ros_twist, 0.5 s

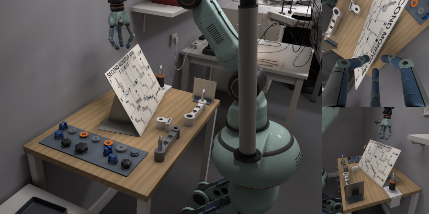R 526 -34 1098, -12 -2 -99, 98 16 -12, 34, tips 0 -25 146, 21 12 146, -22 13 146. Base. Camera -209 1096 1529, 37 -79 -48, -89 -45 5

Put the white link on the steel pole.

twist: {linear: {x: 0.000, y: -0.003, z: -0.038}, angular: {x: 0.00, y: 0.02, z: 0.09}}
gripper: {position: 0.034}
thumb: {thumb_x: 0.000, thumb_y: 0.000, thumb_z: 0.000}
index: {index_x: 0.000, index_y: 0.000, index_z: 0.000}
middle: {middle_x: 0.000, middle_y: 0.000, middle_z: 0.000}
cmd_vel: {linear: {x: 0.000, y: 0.000}, angular: {z: 0.000}}
